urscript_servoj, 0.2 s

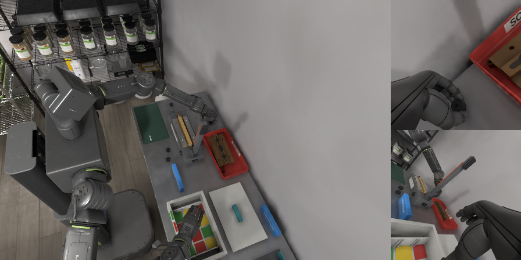R joints 119 119 -121 125 124 -47 -56, 365 -340 1041, 31 33 -89, 61 65 45, 81, tips 13 -11 103, 18 89 104, 3 89 105, -11 90 102, -24 88 86. L joints 80 25 -107 55 64 -38 51, 699 189 868, 0 0 -100, -100 -1 0, 17, tips 13 -24 104, 20 -52 105, 5 -54 105, -8 -34 51, -18 -33 46. Torso joints 758. Base. Camera 232 -575 1978, 26 54 -80, 93 -35 7
servoj([2.0827, 2.0725, -2.1141, 2.1876, 2.1637, -0.8192, -0.9722]) # right
rq_move(0) # right
set_thumb([0.013, -0.011, 0.103]) # right
set_index([0.018, 0.089, 0.104]) # right
set_middle([0.003, 0.089, 0.105]) # right
set_ring([-0.011, 0.090, 0.102]) # right
set_little([-0.024, 0.088, 0.086]) # right
servoj([1.3908, 0.4322, -1.8711, 0.9595, 1.1214, -0.6710, 0.8833]) # left
rq_move(203) # left
set_thumb([0.013, -0.024, 0.104]) # left
set_index([0.020, -0.052, 0.105]) # left
set_middle([0.005, -0.054, 0.105]) # left
set_ring([-0.008, -0.034, 0.051]) # left
set_little([-0.018, -0.033, 0.046]) # left
set_torso([0.758])
set_base([0.000, 0.000, 0.0000])

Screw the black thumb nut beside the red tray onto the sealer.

servoj([2.0822, 2.0747, -2.1126, 2.1893, 2.1632, -0.8201, -0.9721]) # right
set_thumb([0.013, -0.010, 0.104]) # right
set_little([-0.023, 0.088, 0.086]) # right
servoj([1.4885, 0.5190, -1.8766, 1.2366, 0.9510, -0.9469, 1.3086]) # left
rq_move(252) # left
set_thumb([0.014, -0.040, 0.099]) # left
set_index([0.019, -0.044, 0.103]) # left
set_middle([0.005, -0.045, 0.102]) # left
set_ring([-0.008, -0.034, 0.050]) # left
set_little([-0.017, -0.033, 0.045]) # left
